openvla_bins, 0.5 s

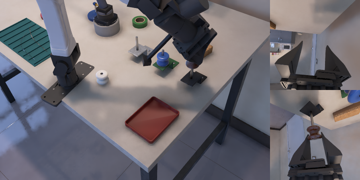R 172 -92 784, 70 28 65, -32 -70 64, 38. L 287 -408 1072, 68 72 8, 64 -65 42, 75. Camera 636, -5 -68 -73

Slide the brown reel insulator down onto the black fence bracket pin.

130 135 135 129 125 131 96 128 128 128 128 128 128 255
